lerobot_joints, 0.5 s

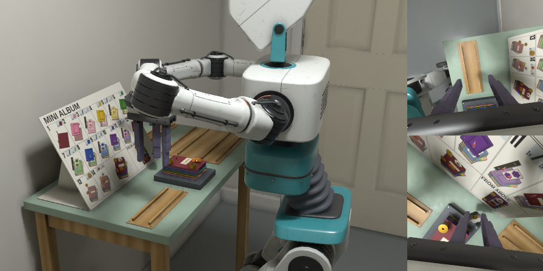R joints 88 18 -86 89 87 -93 45, 469 -43 54, 1 -1 -100, 43 -90 1, 30. L joints 122 48 -109 120 -69 84 -28, 376 188 138, 0 -1 -100, 100 -9 0, 70. Torso joints 295. Base. Camera -188 1409 728, 30 -88 -36, -95 -32 0
{"right_j1.pos": 87.6, "right_j2.pos": 18.1, "right_j3.pos": -85.9, "right_j4.pos": 89.5, "right_j5.pos": 87.0, "right_j6.pos": -93.5, "right_j7.pos": 45.5, "right_grip.pos": 23, "left_j1.pos": 121.6, "left_j2.pos": 47.9, "left_j3.pos": -109.0, "left_j4.pos": 119.6, "left_j5.pos": -69.4, "left_j6.pos": 84.1, "left_j7.pos": -27.8, "left_grip.pos": 54, "t1.pos": 294.9, "forward.pos": 0.0, "left.pos": 0.0, "turn_left.pos": 0.0}

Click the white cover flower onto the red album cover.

{"right_j1.pos": 90.0, "right_j2.pos": 18.7, "right_j3.pos": -84.0, "right_j4.pos": 94.2, "right_j5.pos": 89.9, "right_j6.pos": -96.2, "right_j7.pos": 32.1, "right_grip.pos": 18, "left_j1.pos": 121.3, "left_j2.pos": 47.9, "left_j3.pos": -109.3, "left_j4.pos": 119.8, "left_j5.pos": -69.8, "left_j6.pos": 83.7, "left_j7.pos": -27.7, "left_grip.pos": 54, "t1.pos": 298.2, "forward.pos": -0.2, "left.pos": 0.0, "turn_left.pos": 0.0}
